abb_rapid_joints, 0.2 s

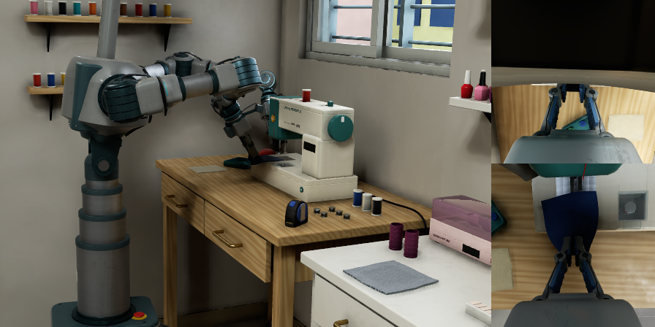R joints 109 -4 -108 91 -110 70 -86, 518 144 102, 50 8 -86, 15 -99 0, 4. L joints 107 41 -108 73 123 -67 -59, 625 217 127, 5 -43 -90, -99 -14 1, 18. Torso joints 262. Camera -165 -2113 556, 27 94 -20, 96 -28 2
T_ROB_R: MoveAbsJ [108.8,-4.4,-108.2,90.8,-110.1,70.0,-86.3], vmax, fine, tool0;
T_ROB_R: g_MoveTo 3.8;
T_ROB_L: MoveAbsJ [107.1,41.3,-108.2,72.7,123.1,-67.1,-58.6], vmax, fine, tool0;
T_ROB_L: g_MoveTo 18.0;
Set_torso [262.5];

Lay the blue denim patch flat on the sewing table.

T_ROB_R: MoveAbsJ [109.4,-3.6,-107.2,97.3,-108.6,72.6,-81.7], vmax, fine, tool0;
T_ROB_R: g_MoveTo 0.0;
T_ROB_L: MoveAbsJ [107.2,41.5,-108.1,73.0,123.2,-67.2,-58.7], vmax, fine, tool0;
T_ROB_L: g_MoveTo 0.0;
